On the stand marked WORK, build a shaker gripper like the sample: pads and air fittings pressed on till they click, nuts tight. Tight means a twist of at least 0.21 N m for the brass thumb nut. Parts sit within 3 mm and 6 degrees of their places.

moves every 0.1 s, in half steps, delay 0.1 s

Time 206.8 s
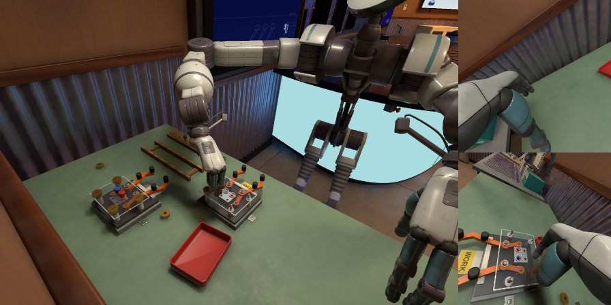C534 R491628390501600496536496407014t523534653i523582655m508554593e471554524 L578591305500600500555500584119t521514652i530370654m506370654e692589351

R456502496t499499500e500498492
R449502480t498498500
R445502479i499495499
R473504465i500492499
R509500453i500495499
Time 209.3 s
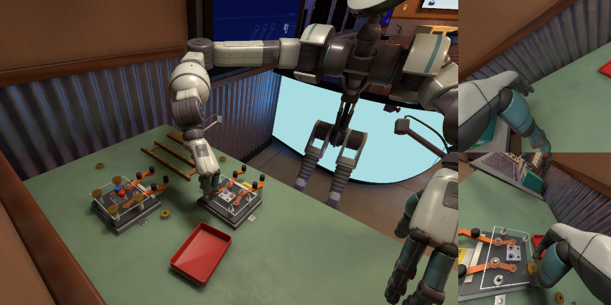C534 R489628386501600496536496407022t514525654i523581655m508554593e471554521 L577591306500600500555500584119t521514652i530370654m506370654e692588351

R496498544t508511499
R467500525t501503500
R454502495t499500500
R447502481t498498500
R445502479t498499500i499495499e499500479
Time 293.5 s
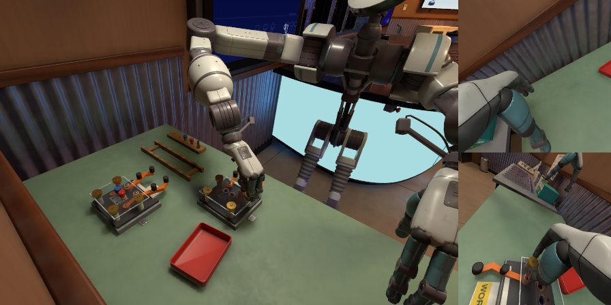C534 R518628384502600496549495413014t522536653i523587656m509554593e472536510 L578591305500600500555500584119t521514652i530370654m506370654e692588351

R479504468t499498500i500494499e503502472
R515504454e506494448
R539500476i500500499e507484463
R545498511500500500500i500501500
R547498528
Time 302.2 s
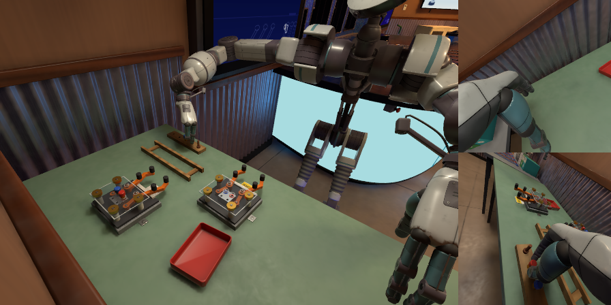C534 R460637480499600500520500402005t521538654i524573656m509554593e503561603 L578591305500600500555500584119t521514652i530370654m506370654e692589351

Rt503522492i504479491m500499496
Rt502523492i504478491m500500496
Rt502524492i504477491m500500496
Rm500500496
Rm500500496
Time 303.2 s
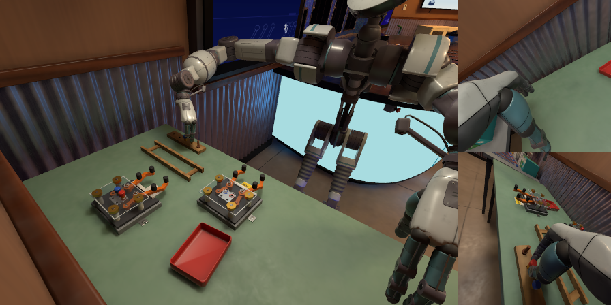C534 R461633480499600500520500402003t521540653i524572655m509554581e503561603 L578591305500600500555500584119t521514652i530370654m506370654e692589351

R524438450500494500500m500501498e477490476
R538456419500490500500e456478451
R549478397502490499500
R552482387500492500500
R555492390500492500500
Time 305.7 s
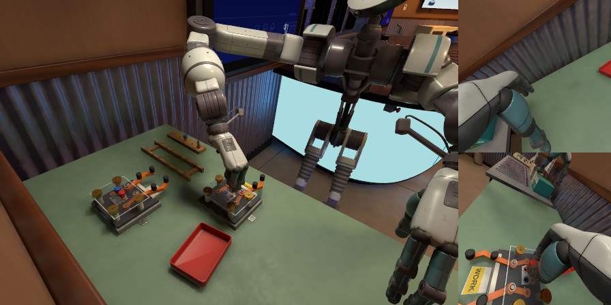C534 R507622386499600500544500410004t522540653i524573655m509555579e472534514 L578591305500600500555500584119t521514652i530370654m506370654e692589351

R500502502498500500500
R500506502
R500508502
R500506500
R500506500
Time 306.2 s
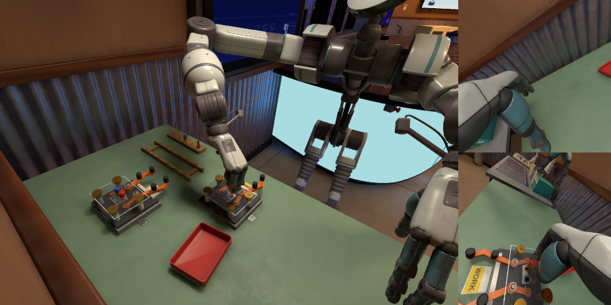C534 R506623386500600499544499410004t522540653i524573655m509555579e472534514 L578591305500600500555500584119t521514652i530370654m506370654e692589351

R500506500
R498508500
R500508500
R500510500
R500510500
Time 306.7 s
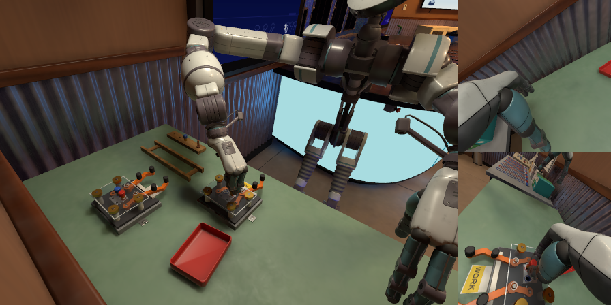C534 R506625386500600499544499410004t522540653i524573655m509555579e472535514 L578591305500600500555500584119t521514652i530370654m506370654e692589351

R500512500
R500514500
R500512500
R500508500
hold
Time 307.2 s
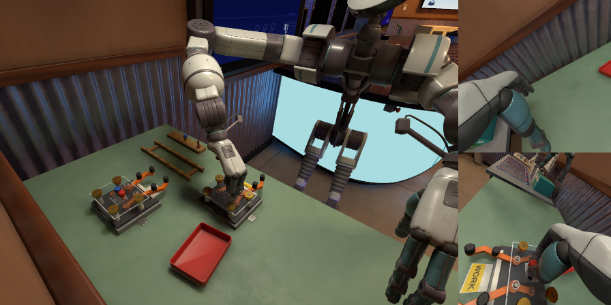C534 R506628386499600499544499410004t522540653i524572655m509555579e472537513 L578591305500600500555500584119t521514652i530370654m506370654e692589351

R500506500
hold
hold
R500502500
R500500500
R500496500
R500494500
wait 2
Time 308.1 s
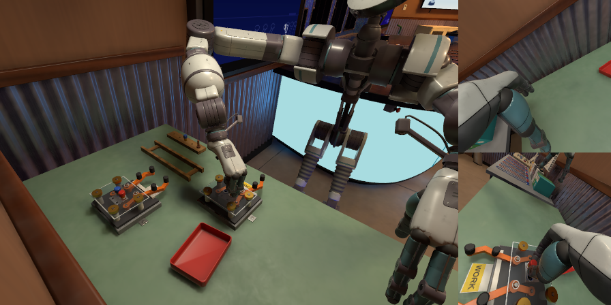C534 R506628386500600499544499410004t522540653i524572655m509555579e472537513 L578591305500600500555500584119t521514652i530370654m506370654e692589351

hold
R500500500t503518495i503482494
R500502500t501506498i501494498
Rt500499500i500500499
R500498500i500501500
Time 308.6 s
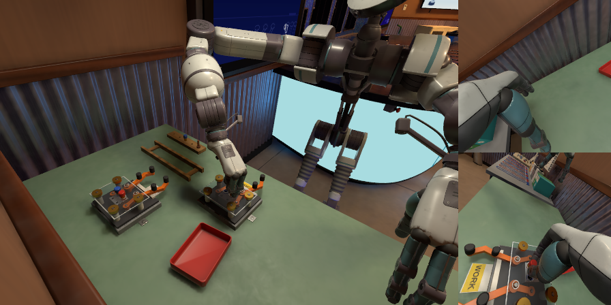C534 R506628386500600499544499410004t522539653i524573655m509555579e472537513 L578591305500600500555500584119t521514652i530370654m506370654e692589351

R500486500
R500470502t500499500i500501500e501486504
R496452507t500497500i500502500e501476521
R489446522500502500500t500494500i499507500m500499503e501478537
R471456555500506500500i499508500m500500505
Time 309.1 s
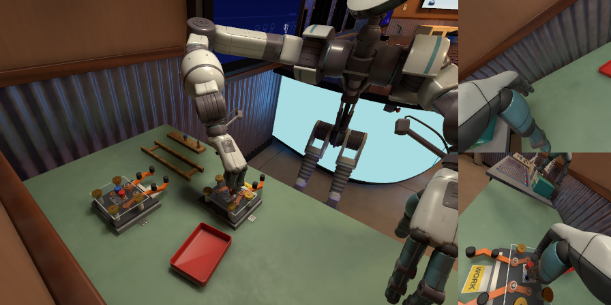C534 R506620387499600499544499410009t521536654i524576655m509555579e472533518 L578591305500600500555500584119t521514652i530370654m506370654e692588351

R454488592502508499500t500498500m500497507
R442500605500508500500m500499508
R440500607500506500500m500501505e511524618
R444504606500506498500m500501505e518524615
R446506604502508499500e524532617
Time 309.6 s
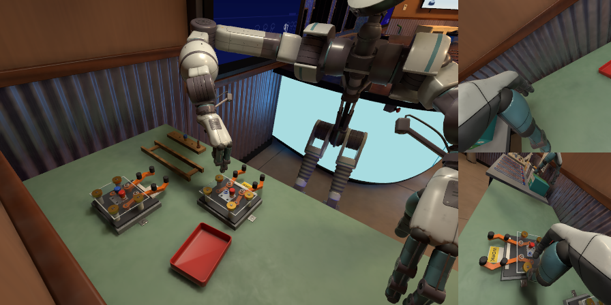C534 R492617412499600499538499408015t521533653i523583655m509554589e474539548 L577591306500600500555500584119t521514652i530370654m506370654e692589351

R443504604502508500500m500500503e529532610
R442506607502506500500m500500502
R442506607502506500500
R442508605502506499500
R442506605502508499500
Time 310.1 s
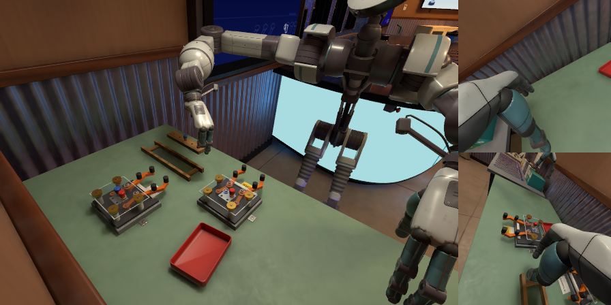C534 R479619438499600499532499405015t521533654i523583655m509554592e482547572 L578591305500600500555500584119t521514652i530370654m506370654e692589351

R442506605502508500500
R442506605502506500500e552538576
R442506605502506500500e550536567
R443506602502510499500e549532561
R446510596502510499500e547532552
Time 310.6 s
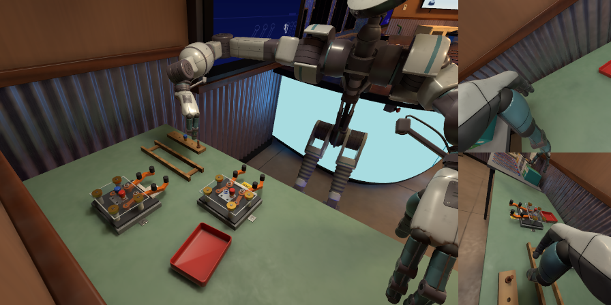C534 R464620466499600499526499404015t521533654i523583655m509554593e496557594 L578591305500600500555500584119t521514652i530370654m506370654e692589351

R453518584502508500500
R461528569
R475534545
R487530520502502500500
R495518505
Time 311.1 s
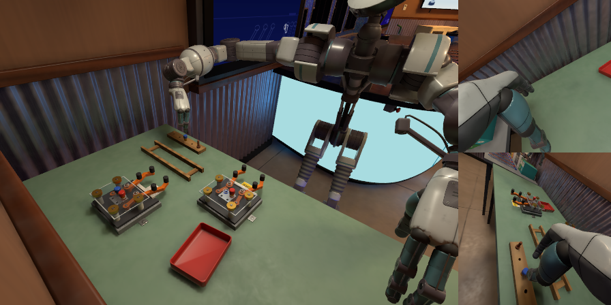C534 R452627488500600499520499402015t521533654i523583655m509554593e505563605 L578591306500600500555500584119t521514652i530370654m506370654e692588351

hold
hold
hold
hold
R499510498
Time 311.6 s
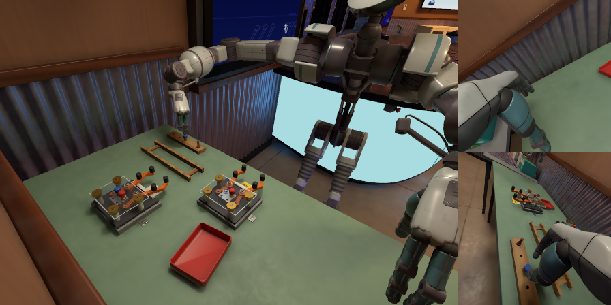C534 R452628488499600500520500402015t521533654i523583655m509554593e505562605 L578591305500600500555500584119t521514652i530370654m506370654e692588351

R499522498
R500534500
R500538500
R500532500e499506498
R500520500
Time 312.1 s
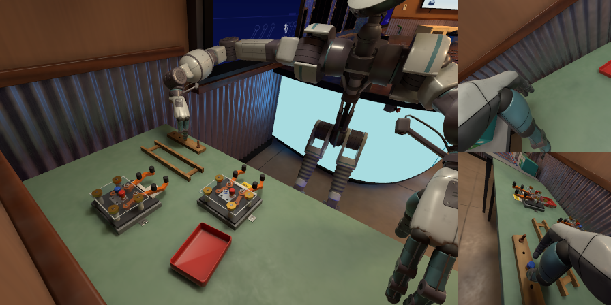C534 R452637488500600500520500402015t521533654i523583655m509554593e504562604 L578591305500600500555500584119t521514652i530370654m506370654e692588351

R500510502
hold
hold
hold
Rt500504500i500495500
Rt500506500i501494500
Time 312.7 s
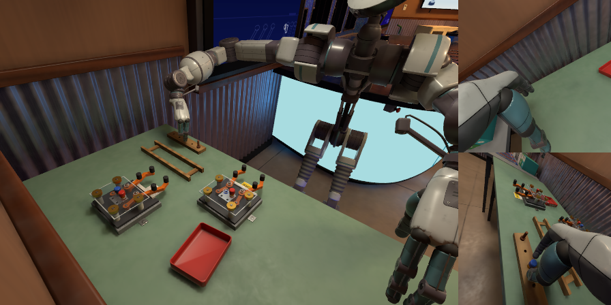C534 R452638488499600500520500402015t521533654i523583655m509554593e504562604 L578591305500600500555500584119t521514652i530370654m506370654e692589351

Rt500506500i501493500
Rt500505500i501493500
Rt500505500i501494500
Rt500501499i500498499
Rt500510497i501490497m500500498
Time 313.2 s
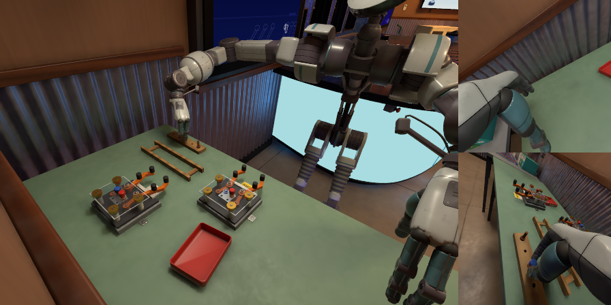C534 R452638488499600500520500402005t522539654i524575656m509554593e504562604 L578591305500600500555500584119t521514652i530370654m506370654e692589351

Rt502518494i503482493m500500496
Rt502524492i504477491
Rt503523492m500500496
Rt503523492m500500496
Rm500500496
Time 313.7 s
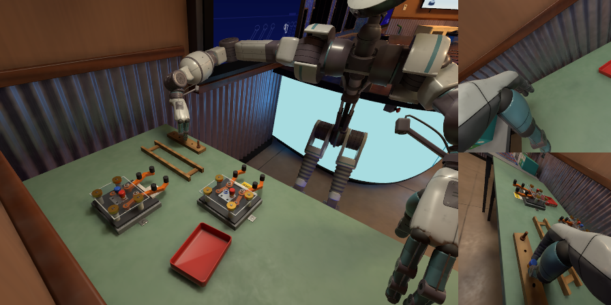C534 R452638488499600500520500402002t521541653i524573655m509554588e504562604 L578591305500600500555500584119t521514652i530370654m506370654e692589351

Rm500500496
hold
Rm500500496
R500490500
R500476500500498500500
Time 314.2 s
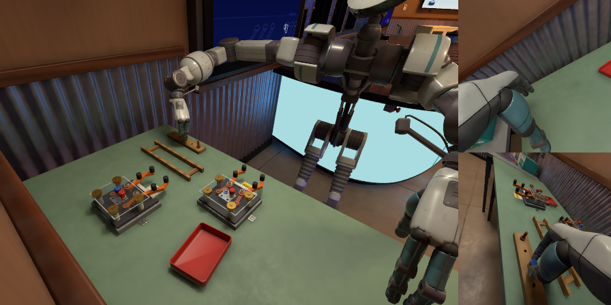C534 R452638488499600500520500402002t521541653i524573655m509554582e505562604 L578591305500600500555500584119t521514652i530370654m506370654e692589351

R508460485500490500500m500501498
R519446463500480500500
R531448438500464500500
R543466416500446498500
R551482399500436498500
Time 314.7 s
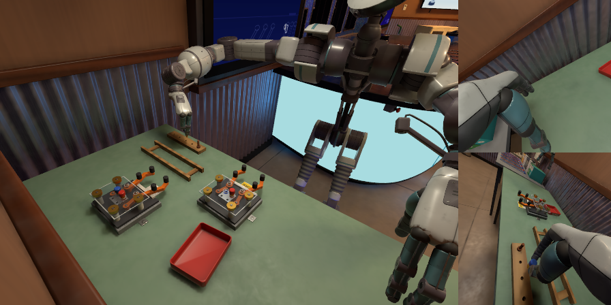C534 R457626479499600500539500408003t521541653i524573655m509555579e496557594 L578591306500600500555500584119t521514652i530370654m506370654e692589351

R555486390502438499500
R558486386502444499500
R560484387500446500500e435444367
R559486389500446500500e446446362
R557484388500446500500e455450352
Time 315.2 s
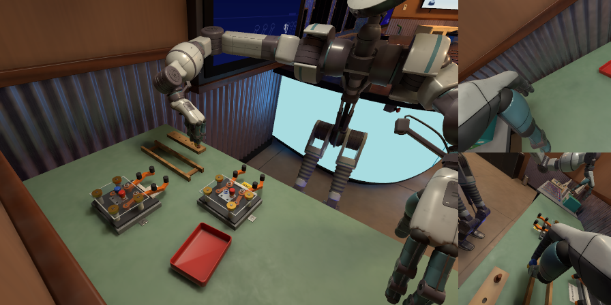C534 R470623452499600500579501439003t521541653i524573655m509555579e480545568 L578591305500600500555500584119t521514652i530370654m506370654e692589351

R559486389500446498500e465456344
R558484386500446498500e477464346
R558486386500448500500e488470343
R559488389500448500500e499480341
R559484389498444500500e510484336
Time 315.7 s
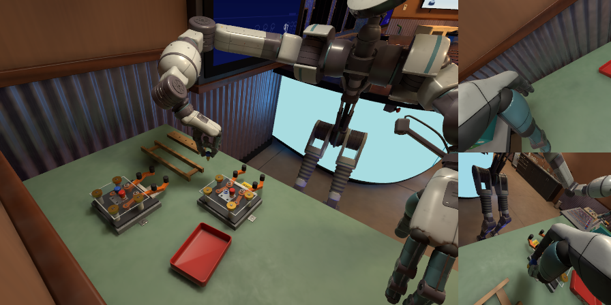C534 R488618418499600500599501490003t521541653i524573655m509555579e472533517 L578591305500600500555500584119t521514652i530370654m506370654e692589351

R556488392500438500500e522488337
R550496403500442502500e530494349
R545510416500454502500e532506376
R530522443500470502500e526508416
R512534476500480502500t505523492m500501499
